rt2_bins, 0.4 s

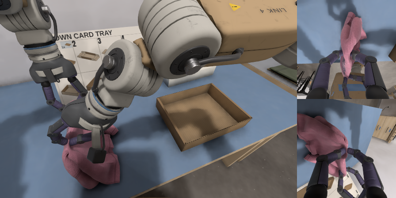R 254 184 970, -7 68 -73, -26 70 67, 0, tips 0 -9 143, 0 7 145. L 364 225 956, -16 -6 -99, 35 -94 0, 0, tips 0 10 144, 0 -7 143. Base. Head 0 45. Camera 117 4 1244, 70 0 -71, 0 -100 0

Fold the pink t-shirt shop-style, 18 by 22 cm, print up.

0 128 129 128 128 128 128 255 128 128 128 128 128 128 128 129 128 128 128 128 255 128 128 128 128 128 128 128 128 128 128 128
